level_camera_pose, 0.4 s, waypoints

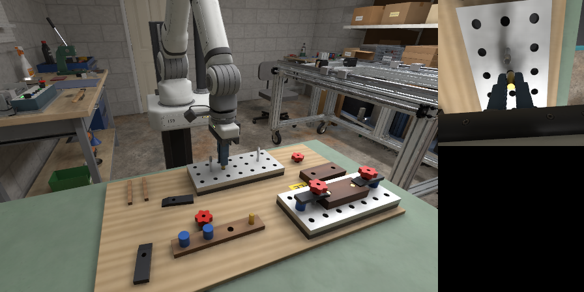R 8 333 547, 0 100 1, -35 -1 94, 11. Base. Camera 404, 0 47 88, 100 1 0
R502583387500600501465499594011 B500500500

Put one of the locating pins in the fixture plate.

R502586387500600500465500594000
